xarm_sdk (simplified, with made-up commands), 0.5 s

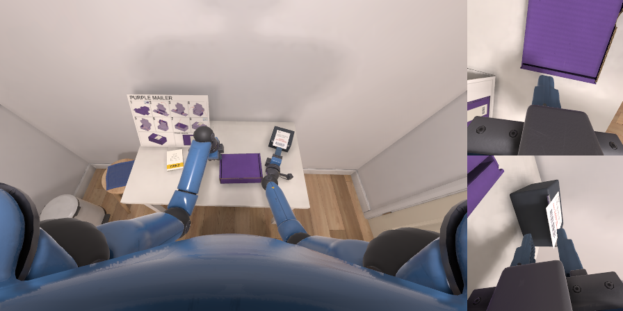R 602 -225 876, 91 -31 -26, 25 -8 96, 35. L 531 88 936, 15 -16 -98, -99 -5 -14, 0. Base. Camera 97 2 1699, 50 1 -86, 3 -100 0
right.set_servo_cartesian([602.5, -224.7, 875.8, 105.2, 0.3, 71.0])
right.set_gripper_position(312)
left.set_servo_cartesian([530.5, 88.0, 935.9, -171.8, -9.8, -88.7])
left.set_gripper_position(0)
base.move(0.0, 0.0, 0.0)

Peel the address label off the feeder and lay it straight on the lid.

right.set_servo_cartesian([618.4, -230.3, 878.2, 104.9, -0.3, 71.0])
right.set_gripper_position(267)
left.set_gripper_position(1)
base.move(0.1, 0.0, 0.0)
